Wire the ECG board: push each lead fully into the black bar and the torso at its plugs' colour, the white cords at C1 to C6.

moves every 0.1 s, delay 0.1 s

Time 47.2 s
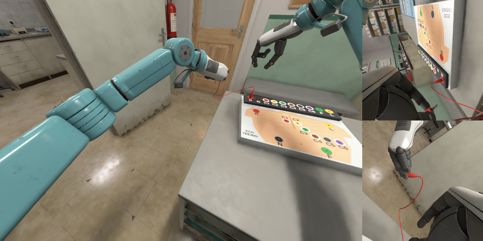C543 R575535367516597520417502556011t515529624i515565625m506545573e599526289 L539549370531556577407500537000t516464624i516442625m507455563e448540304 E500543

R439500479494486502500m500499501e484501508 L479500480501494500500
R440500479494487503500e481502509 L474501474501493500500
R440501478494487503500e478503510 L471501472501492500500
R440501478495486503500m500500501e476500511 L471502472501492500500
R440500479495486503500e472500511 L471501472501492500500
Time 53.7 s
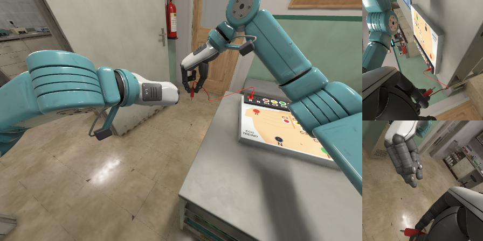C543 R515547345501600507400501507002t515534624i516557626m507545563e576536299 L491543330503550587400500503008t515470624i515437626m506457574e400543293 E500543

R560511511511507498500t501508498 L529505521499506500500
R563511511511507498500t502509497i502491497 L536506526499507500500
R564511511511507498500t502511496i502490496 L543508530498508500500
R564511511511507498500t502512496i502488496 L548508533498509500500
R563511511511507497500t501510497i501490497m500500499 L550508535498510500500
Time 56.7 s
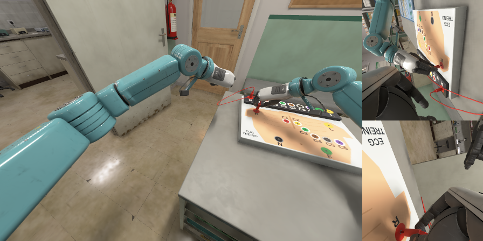C543 R590575359519585550407499537002t515534624i516557626m507545564e622555264 L544552364531556577407500537008t515470624i515437626m506457574e448541304 E500543

Rt503511496i502488495
Rt503513496i503486495
R500501500t503515495i503485494
hold
hold
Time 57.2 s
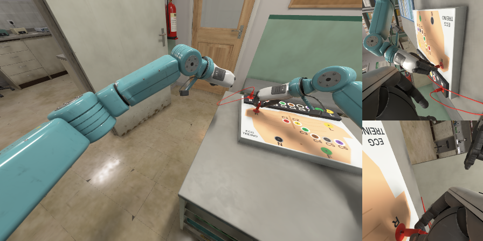C543 R590575359519585550407499537001t516535624i517557626m507545563e622555264 L544552364531556577407500537008t515470624i515437626m506457574e448541304 E500543

hold
R501502500
R501503500500500499500
R501504500
R501506500
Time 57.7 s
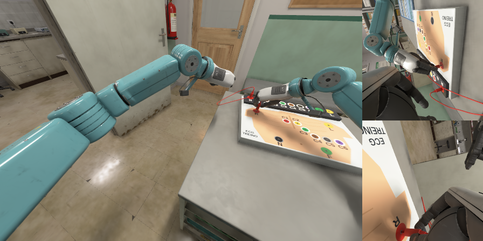C543 R590575359520584550407500537001t515535624i517556625m507545563e622555264 L544552364531556577407500537008t515470624i515437626m506457574e448541304 E500543

R501507500
hold
hold
hold
R500501500t502507498i501493497
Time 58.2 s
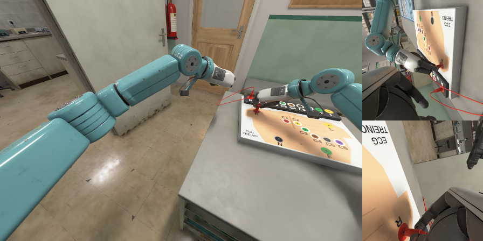C543 R590576359520584550407500537001t515535624i517556625m507545563e622555264 L544552364531556577407500537008t515470624i515437626m506457574e448541304 E500543

R500499501499501500500t501500500i500499500
R501496502493501502500t500499500i500501500
R502492503487500505500t500498500i500501500
R502491504485500506500t500498500i500501500 L500500500
R501492503485500506500i500501500
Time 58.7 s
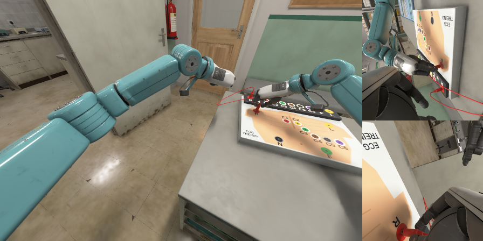C543 R590575359517589541407500538004t515533624i517559626m507545563e620554268 L544552364531556577407500537008t515470624i515437626m506457574e448541303 E500543

R500495501490500503500
Rt500501500i499503500m500501503
Rt500500501m500499506
Rt500501501i499496500m500498511
Rt500504501
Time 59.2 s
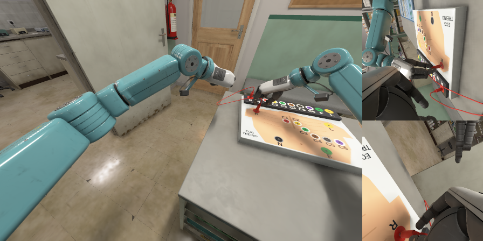C543 R590573359512595528407500537006t515532624i516561626m507545567e615551274 L544552364531556577407500537008t515470624i515437626m506457574e448541303 E500543

Rt500506500i500493500
Rt500506500i501493500
hold
Rt500505498i501494497
Rt500509496i501492496m500500497
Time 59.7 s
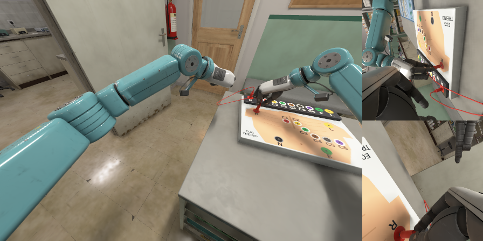C543 R590573359512595528407500538000t515535626i516554626m507543574e615551274 L544552364531556577407500537008t515470624i515437626m506457574e448541304 E500543

Rt501513495i501491496
R501501500t501515496i502487496m500500497
R501503500m500500497
R501505500m500500497
R501509500
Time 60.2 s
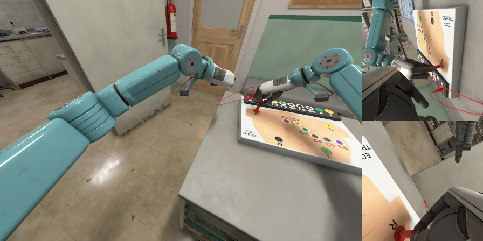C543 R590573359512595529407500538000t515537625i516554626m507544570e616551274 L544552364531556577407500537008t515470624i515437626m506457574e448541304 E500543

R502513499m500500497
R502515499499500500500
R503516500i502487495m500500497 L501501501
R502515500t502510497i502490497m500501498
R501513500
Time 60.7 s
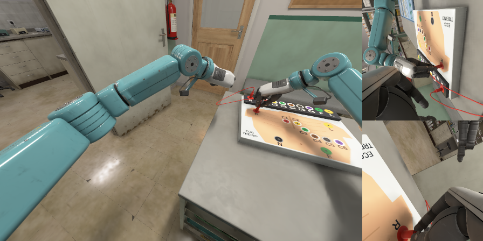C543 R590575359511595530407499537000t514537625i516554626m507544566e616552273 L544552364531556577407500537008t515470624i515437626m506457574e448542304 E500543

hold
R502513501m500500501
hold
hold
R502509501
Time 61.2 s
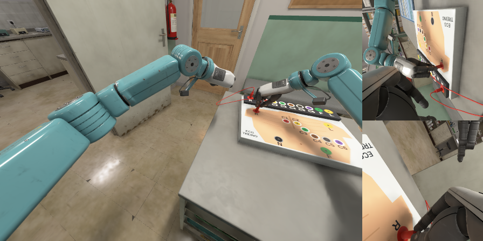C543 R590575359511595530407499538000t514537625i517554626m507544566e616552273 L544552364531556577407500537008t515470624i515437626m506457574e448542304 E500543

R501505501t502510497m500500501
R500502501t502506498i501495498m500499503
R500499500t501504499i500498499m500499505
R500495500t501497500i499507500m500499507
R500492499t501492499i498513499
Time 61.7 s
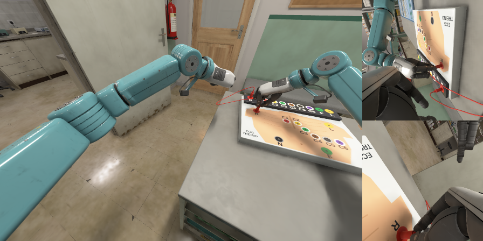C543 R590574359512595528407500538000t514536625i517553626m507543570e616552273 L544552364531556577407500537008t515470624i515437626m506457574e448541303 E500543

R499488498t501491499i498516499
R498486498t500494500i499510498 L499500499
R498478497t500498500i500503499 L494500494497499500500
R498468497i500498500 L488499488493498501500
R497456497t500501500e496477508 L481498480488496502500
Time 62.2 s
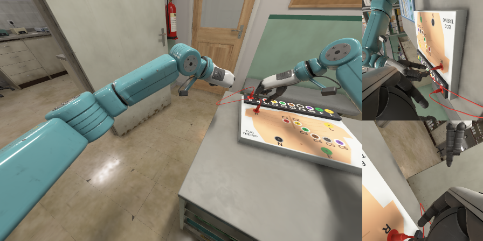C543 R589565358512595528407500538012t515528624i515567625m507543574e616549274 L542552362530558575407501536008t515470624i515437626m506457574e447541303 E500543

R493451495499499500500e494471511 L476497474485495503500
R478458485495496501500e491479511 L472497470483494503500
R461471475492492501500e490488510 L471497469482494503500
R452482469491490501500 L470497469482494504500
R450489466491490502500 L470497468482494504500e476490497
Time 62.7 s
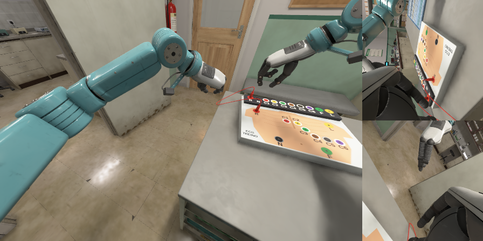C543 R577545350508597522405501530010t515529625i515565625m507543574e612538279 L528551347520579559404504526008t515470624i515437626m506457574e435539304 E500543

R449493465491490502500 L470497468481494503500
R448495465490490502500 L470498468481494503500
R450495467490490502500 L470498469481495504500
R453495469491490502500 L470498469481495504500t500499500i500501500
R461495473492492502500 L470498469481494504500
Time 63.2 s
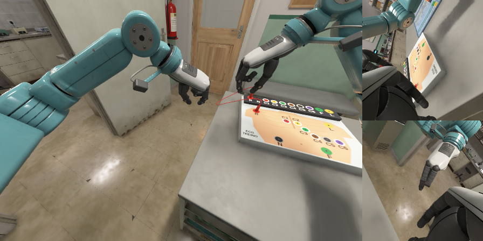C543 R550541332503600507401502512010t515529625i515565625m507543574e606538285 L511550330509594532401504515008t515470624i515437626m506457574e423536302 E500543

R469496479493494501500 L470498469482494503500
R478498486495496501500 L473498472483495503500
R486499491497497501500 L477499476485496503500
R494500495 L484500483489497502500
R498500498 L490500489493498502500
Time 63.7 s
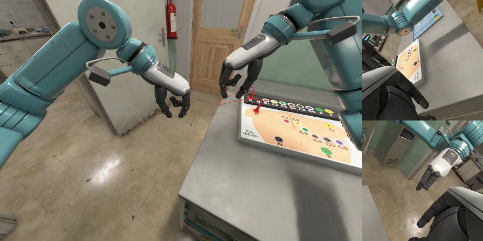C543 R537539324501600498400501503010t515529625i515565625m507543574e599538290 L496550315501600504400501504007t515469624i515437626m506457574e413536299 E500543

L495500495
hold
hold
hold
B500499500
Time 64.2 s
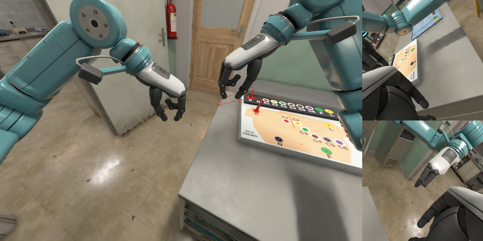C543 R537539323501600498400501503010t515529625i515565625m507543574e599538290 L494550313500600500400500503007t515469624i515437626m506457574e411536299 E500543

B499496499
B497491498
B495487497
B494482496
B493478495
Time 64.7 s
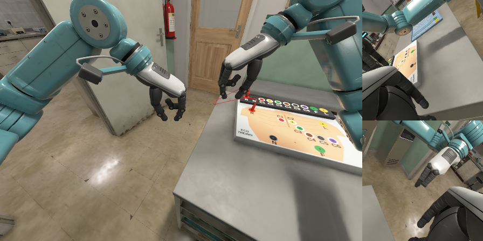C543 R537539323501600498400501503010t515529625i515565625m507543574e598538291 L495550313500600500400500503007t515469624i515437626m506457574e410536299 E500543

B492474494
B490470493
B489467493
B488463492
B486459491
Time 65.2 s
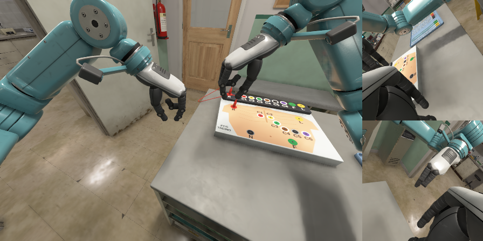C543 R537539323501600498400501503010t515529625i515565625m507543574e596538291 L495550313500600500400500503007t515469624i515437626m506457574e409536299 E500543

B485455490
B484452489
B483449488
B482446488
B481444487
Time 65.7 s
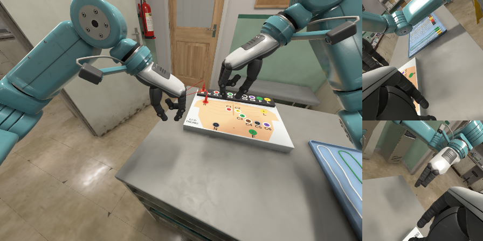C543 R537539323501600498400501503010t515529625i515565625m507543574e595538291 L495550313500600500400500503007t515469624i515437626m506457574e407536299 E500543

B480442487
B480439486
B479437486
B478435485
B478434485
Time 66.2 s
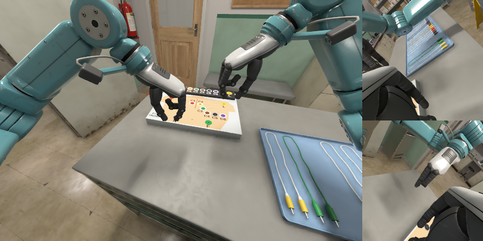C543 R537539323501600498400501503010t515529625i515565625m507543574e599538290 L495550313500600500400500503007t515469624i515437626m506457574e411536298 E500543

B477433485
B477432485
B477431484
B477431484
B476431484
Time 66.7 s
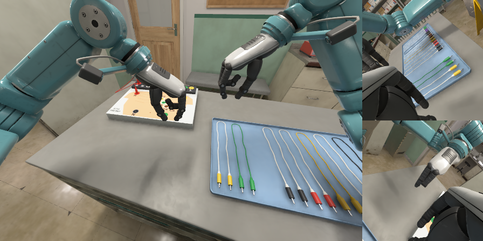C543 R537539323501600498400501503010t515529625i515565625m507543574e594538292 L495550313500600500400500503007t515469624i515437626m506457574e406536299 E500543

B477431485
B477432485
B477433485
B477433485
B478434485
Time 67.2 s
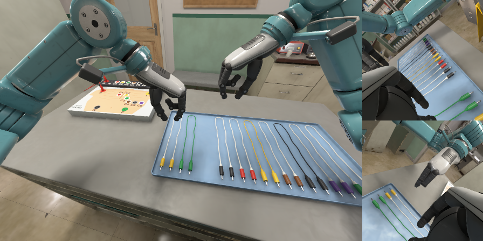C543 R537539323501600498400501503010t515529625i515565625m507543574e594538292 L495550313500600500400500503007t515469624i515437626m506457574e407536299 E500543

B479437485
B480439486
B480440487
B481443487
B482446487
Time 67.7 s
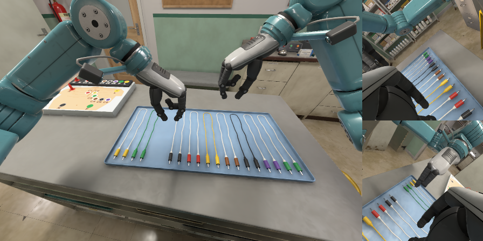C543 R537539323501600498400501503010t515529625i515565625m507543574e595538292 L494550313500600500400500503007t515469624i515437626m506457574e407536299 E500543

B482448488
B483451489
B485454490
B486458491
B487461491
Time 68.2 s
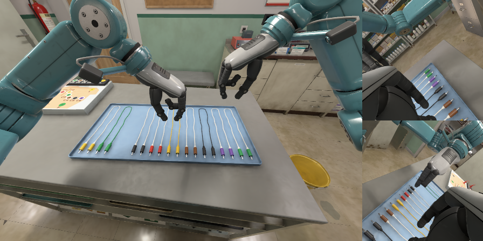C543 R537539323501600498400501503010t515529625i515565625m507543574e598538290 L494550313500600500400500503007t515469624i515437626m506457574e411536299 E500543

B489465492
B490469493
B491473494
B493477495
B494482496
